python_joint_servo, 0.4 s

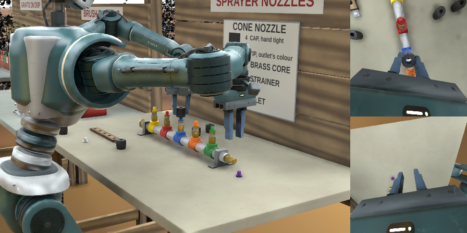R joints 105 73 -100 118 -84 91 -51, 383 -321 169, 0 0 -100, -99 -11 0, 28. L joints 110 22 -118 90 -83 79 130, 509 141 137, 11 24 -97, 92 -40 0, 32. Torso joints 388. Base. Camera -441 -1351 499, 52 83 -21, 85 -53 0
right.servo_j([1.832, 1.275, -1.751, 2.068, -1.469, 1.591, -0.891])
right.gripper.move(0.028)
left.servo_j([1.915, 0.386, -2.067, 1.578, -1.449, 1.387, 2.267])
left.gripper.move(0.032)
torso.move(0.388)
base.move(0.000, 0.000, 0.000)

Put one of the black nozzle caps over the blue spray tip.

left.servo_j([1.868, 0.374, -2.087, 1.570, -1.487, 1.346, 2.287])
left.gripper.move(0.000)
